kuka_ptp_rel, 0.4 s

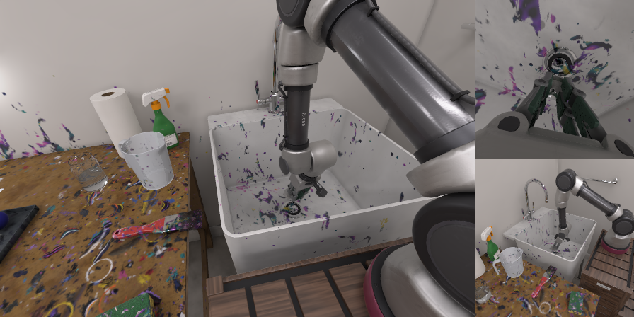R joints -10 55 131 1 -26 -1, 721 -74 647, 34 5 -94, -16 99 -1, 19. Camera 194 190 1257, 79 -9 -61, -17 -98 -8

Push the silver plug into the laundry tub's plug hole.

PTP_REL {A1 -0.21, A2 7.08, A3 -0.68, A4 -0.42, A5 -6.33, A6 0.14}
GRIP(0.0)
